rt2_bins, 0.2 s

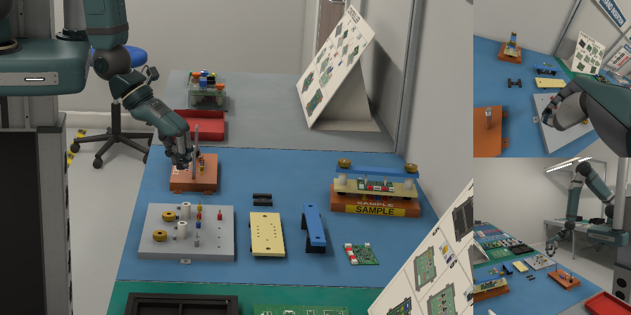R 271 396 101, -13 24 -96, 76 65 6, 4, tips 15 33 124, 16 59 125, 7 44 65. Base. Camera 1737 320 679, -93 12 -36, 11 99 4

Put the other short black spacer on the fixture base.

0 93 140 139 129 127 150 255 128 128 128 128 128 128 128 129 127 128 128 128
